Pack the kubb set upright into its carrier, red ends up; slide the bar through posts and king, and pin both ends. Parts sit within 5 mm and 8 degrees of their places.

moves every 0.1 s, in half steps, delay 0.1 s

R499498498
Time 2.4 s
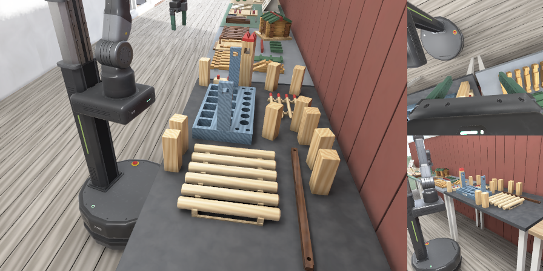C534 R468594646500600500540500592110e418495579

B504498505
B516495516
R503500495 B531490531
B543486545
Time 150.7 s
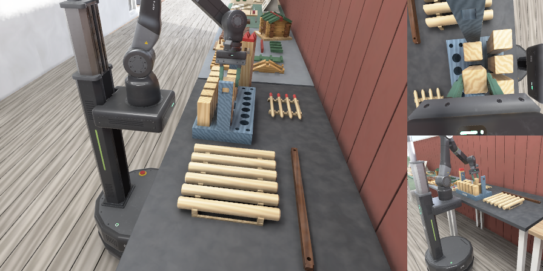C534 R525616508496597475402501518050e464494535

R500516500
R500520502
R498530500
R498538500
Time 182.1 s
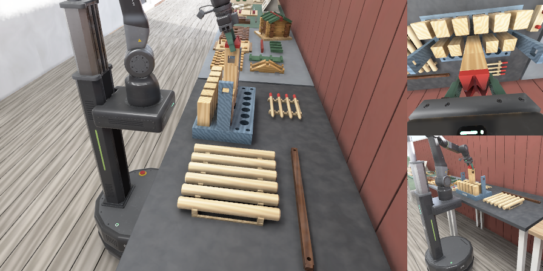C534 R530585527534594494518500598056e427491533

R500512498
R498516500
R498520500
R498530500
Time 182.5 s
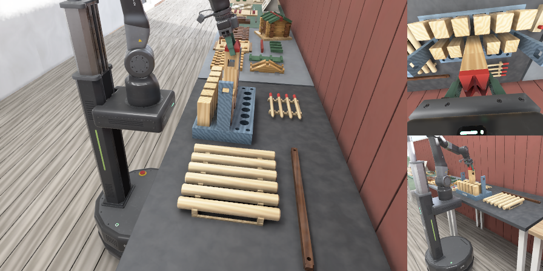C534 R530590527534594494518500598056e429491533

R500536500
R498532500
R498522500
R498512500
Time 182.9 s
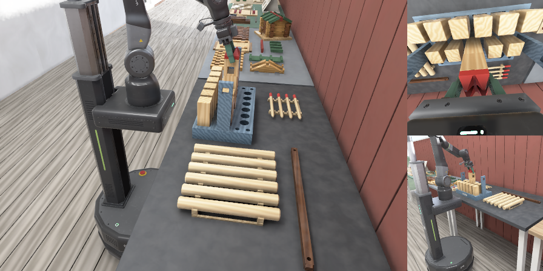C534 R530596527534594494519500598056e433491534

hold
hold
R500500500500498500510
hold
R500500500500500500500
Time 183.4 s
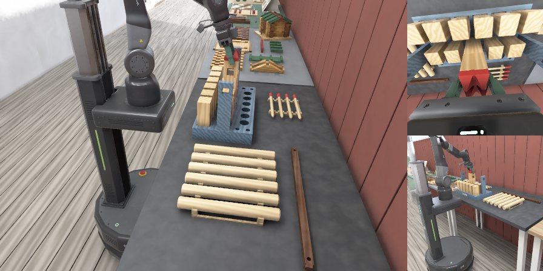C534 R530597527534594494518500598056e434491534

hold
hold
hold
R500494498
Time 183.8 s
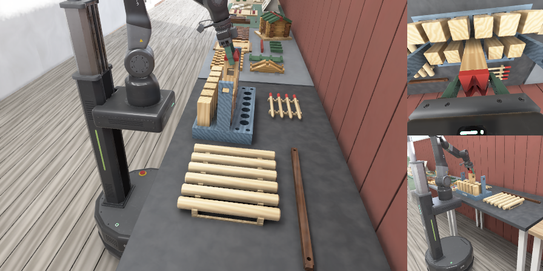C534 R530597527534594494518500598066e434491534

R500484498
R500466500
R498446500
R500432502500502500500
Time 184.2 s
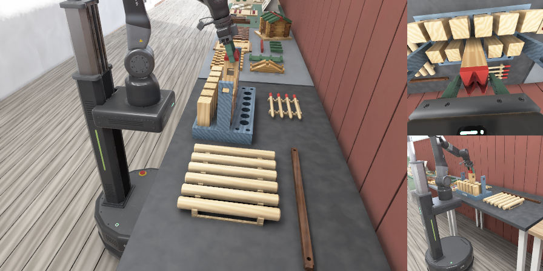C534 R530592527534594494518500598066e429491533

R504430504500508500500
R519446513498514500500
R537468524498518498500
R556494539498524498461
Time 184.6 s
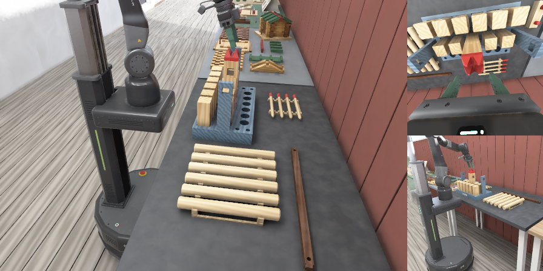C534 R532579528534594491525501597066e428491533

R571514548498530498500
R579530554496536498500
R579538554496538496500
R575540552496538496500
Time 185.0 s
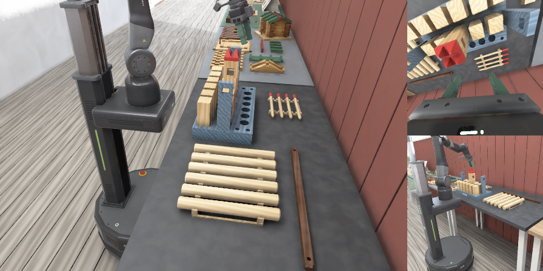C534 R548582539531593480548503588060e449491539

R571542548498538496500
R571544544498538496500
R568544542496538494500
R566546542496538496500
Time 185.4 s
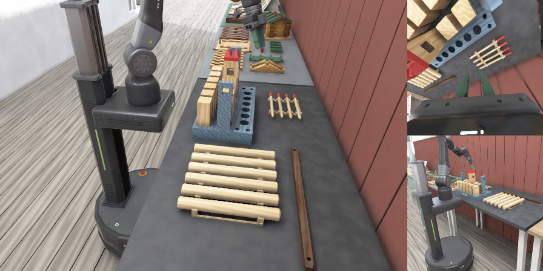C534 R564592549526592469571504571027e471498550

R566548540498538496500
R566550536498538496500
R564550536496538496500
R562554537496538496500
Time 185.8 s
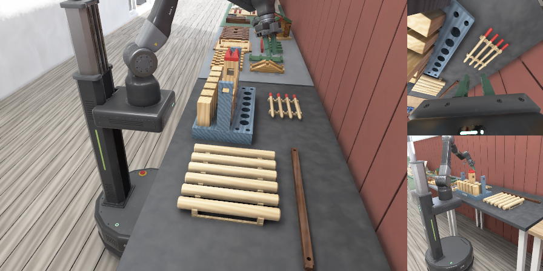C534 R580604559516590459590504544027e492510561

R558560533496538496500
R550572527496538496500
R539582522496538496500
R527592517498538496500
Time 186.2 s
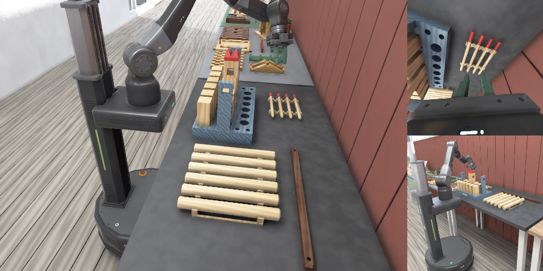C534 R591617565507588453598503520027e509528570

R515600509498538496500
R504596504496534496500
R498584500496528496500
R496562500500520498500
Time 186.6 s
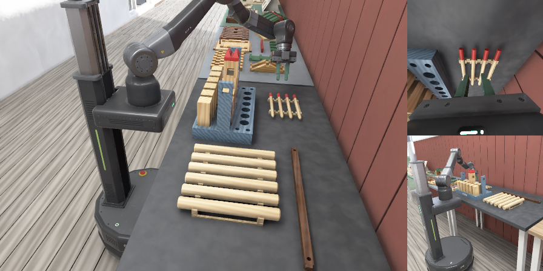C534 R594640567495587450600501490027e520544575

R496540498500510498500
R498520498500504498500
R498508498
hold
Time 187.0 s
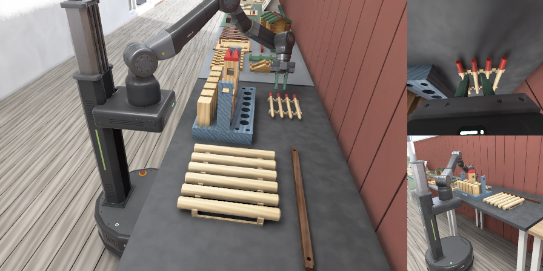C534 R593646567493587450599500485027e522548576

hold
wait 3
R496496498
hold
hold
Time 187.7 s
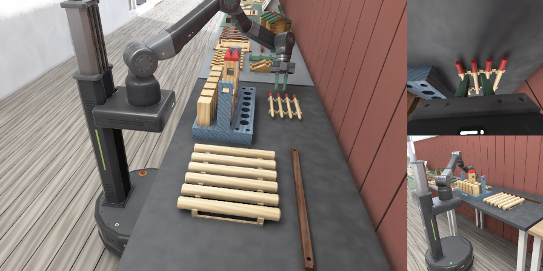C534 R593646567493587451599500485027e522547576

R498498498
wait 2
R498506496
R498516494
R498532494
